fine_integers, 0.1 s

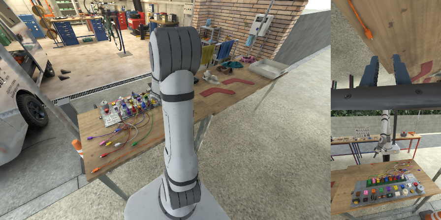R 443 -252 152, 2 -52 -85, 96 -23 16, 24. Base. Camera -8 106 708, 60 -39 -70, -54 -84 0
44345,-25208,15248,21186,16057,-4295,2363,0,0,0

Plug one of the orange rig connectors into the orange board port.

41900,-24671,12541,19489,16617,-5872,2363,0,-1,1
